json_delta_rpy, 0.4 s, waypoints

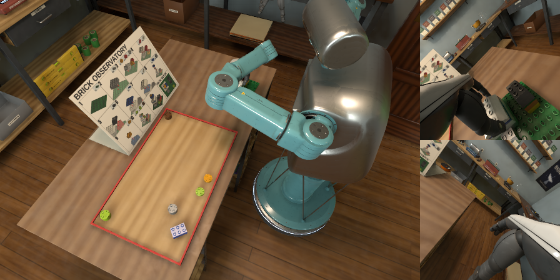R 419 -420 204, 0 0 -100, 98 -20 0, 96, tips 15 -12 123, 21 106 124, 4 106 125. L 456 -96 74, 0 0 -100, -100 10 0, 38, tips 15 -11 124, 15 -83 125, 6 -45 63. Base. Camera 229 743 888, 21 -51 -83, -92 -40 1

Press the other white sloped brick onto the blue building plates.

{"right": {"position": {"x": 0.4, "y": -0.2, "z": -0.3}}, "left": {"position": {"x": -1.0, "y": -0.6, "z": -14.7}, "rotation": {"roll": 0.1, "pitch": 0.2, "yaw": 0.0}, "grip": 0.24, "thumb": {"thumb_x": 2.9, "thumb_y": -31.1, "thumb_z": -6.0}, "index": {"index_x": 3.0, "index_y": 29.0, "index_z": -5.0}, "middle": {"middle_x": 0.0, "middle_y": 0.5, "middle_z": 0.6}}}
